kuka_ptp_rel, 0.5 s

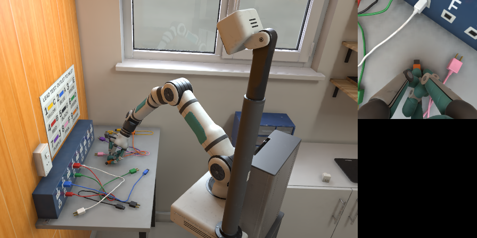R joints 9 49 86 48 53 26, 695 45 21, 14 57 -81, 41 -77 -48, 20, tips 0 24 109, -22 9 81, 13 18 149, 4 -8 129, -20 -7 147. Torso joints 672. Base. Camera -286 824 944, 51 -71 -48, -80 -60 5

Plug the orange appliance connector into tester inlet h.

PTP_REL {A1 0.00, A2 -0.04, A3 0.06, A4 0.02, A5 -0.02, A6 -0.03}
GRIP(22.8)
SET_middle({middle_x -1.8, middle_y -3.6, middle_z -1.0})
SET_little({little_x 3.9, little_y 1.9, little_z 0.0})
